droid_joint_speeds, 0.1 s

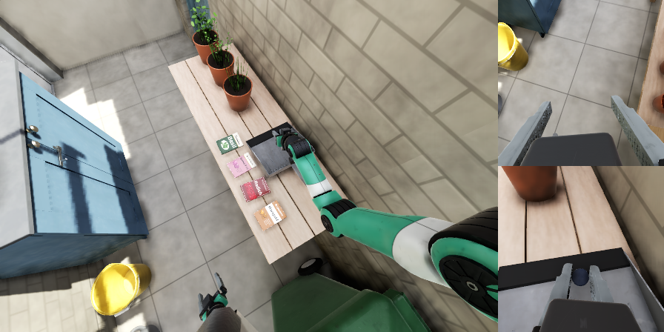R joints 30 9 84 -9 -47 12, 412 -464 891, 57 -45 -69, -62 -79 0, 22. L joints 0 -24 97 0 -45 0, 238 200 773, 48 0 -88, 0 -100 0, 80. Torso joints 381. Base. Camera 236 -43 1592, 23 -28 -93, -77 -64 0

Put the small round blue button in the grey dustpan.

[-0.18, -0.44, 0.65, 0.24, -0.13, -0.26, 0.83, 0.02, -0.01, 0.01, 0.01, 0.00, -0.03, 0.00, 0.000, 0.000, 0.000, 0.00]
